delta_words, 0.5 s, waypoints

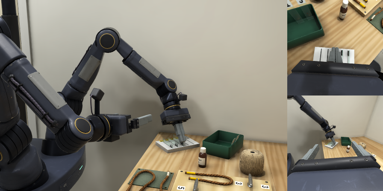R -37 258 856, 56 7 83, 83 -13 -54, 110. L 153 430 1138, 25 81 -53, -90 0 -43, 0. Camera 472, 0 22 98, 100 0 0

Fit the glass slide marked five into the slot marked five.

R right 0 L right 1 down 3 tipaway 0
